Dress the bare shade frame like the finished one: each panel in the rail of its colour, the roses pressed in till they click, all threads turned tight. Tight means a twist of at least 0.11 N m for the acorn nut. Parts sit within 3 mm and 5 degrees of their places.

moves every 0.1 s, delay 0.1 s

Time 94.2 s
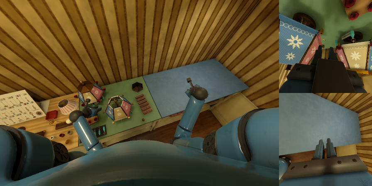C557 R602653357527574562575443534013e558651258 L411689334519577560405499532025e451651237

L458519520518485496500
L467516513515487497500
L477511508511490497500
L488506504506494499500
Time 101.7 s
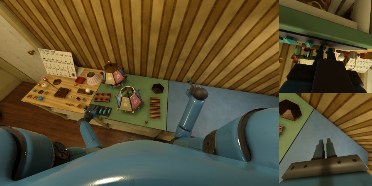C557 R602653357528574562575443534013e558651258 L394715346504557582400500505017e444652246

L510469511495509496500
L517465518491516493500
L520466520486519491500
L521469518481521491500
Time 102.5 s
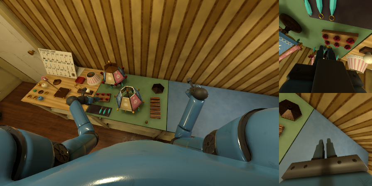C557 R602653357528573562575443534013e558651258 L407690359545577545413527540017e428646268

L536485533489521492500
L541488531493520491500
L546487525496519492500
L549485519498518493500
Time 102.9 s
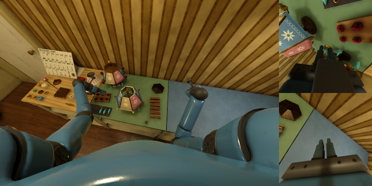C557 R602653357528574562575443534013e558651258 L422684372564576512434547559017e420631294

L550485514498516495500
L550485512499515497500
L551489512500513500500
L550493514502510503500
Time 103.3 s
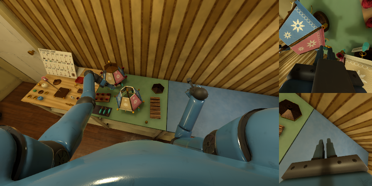C557 R602653357528573562575443534013e558651258 L441678379570571495452553570017e426619309

L550498517503507505500
L549502518504505506500
L549505518506503507500
L549508518507501509500
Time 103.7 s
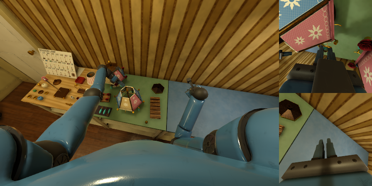C557 R602653357528574562575443534013e558651258 L466676387564575487461548579017e438611318

L549509515508501509500
L550511511508502510500
L550513505507503510500
L549514499507503511500
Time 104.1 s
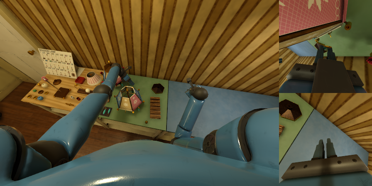C557 R602653357528574562575443534013e558651258 L488681393553585494457533584017e452607321

L548516492506504512500
L546518485506505512500
L542519478505506513500
L536521472504507514500
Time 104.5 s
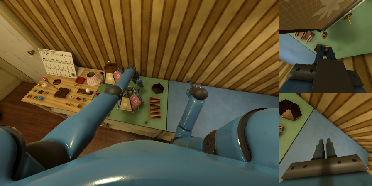C557 R602653357528574562575443534013e558651258 L507687391539592498458519589017e468608317

L529521469503507515500
L521521467503506515500
L509517473503504512500
L498512481502503507500
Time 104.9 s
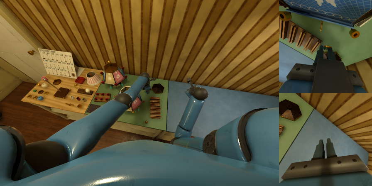C557 R602653357528574562575443534013e558651258 L523697377515599501466504594017e480615308

L495506490500501503500
hold
hold
hold
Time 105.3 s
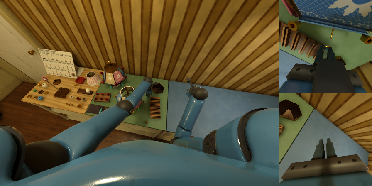C557 R602653357528573562575443534013e558651258 L522700372508600503468500595017e480620303

L494502498
L487504496
L486505495
L488504496
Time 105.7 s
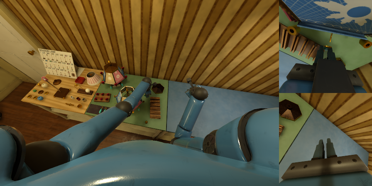C557 R602653357527574562575444534013e558651258 L520701371508600502468500595017e478623301

L491504497
L495505498
L498503499
hold
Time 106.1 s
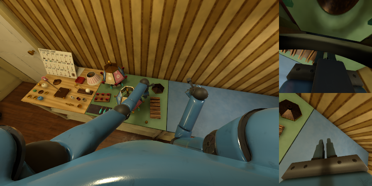C557 R602653357528574562575443534013e558651258 L516704370508600503468500595017e476626299

hold
hold
L500500500500501500513
hold
hold
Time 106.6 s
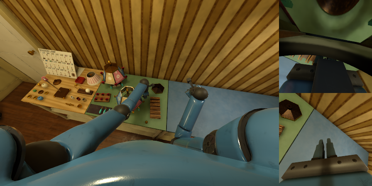C557 R602653357528574562575443534013e558651258 L515704370508600502468500595017e475626299

hold
hold
hold
hold
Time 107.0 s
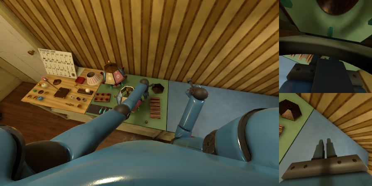C557 R602653357528574562575443534013e558651258 L515704370508600502469500595030e475626299

hold
hold
L509495503
L517490506
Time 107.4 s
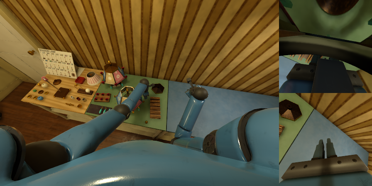C557 R602653357528574562575443534013e558651258 L515704370508600502468500595030e475626299

L517483511500502501500
L510479514499506502500
L493473520497513502500
L474470523495518503500
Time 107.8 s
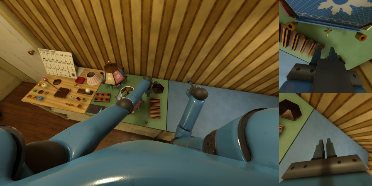C557 R602653357528574562575443534013e558651258 L521697374507600502472500596030e481617306

L463470522495519503500
L458472519495519502495
L455475516494518501500
L453477513494518500500
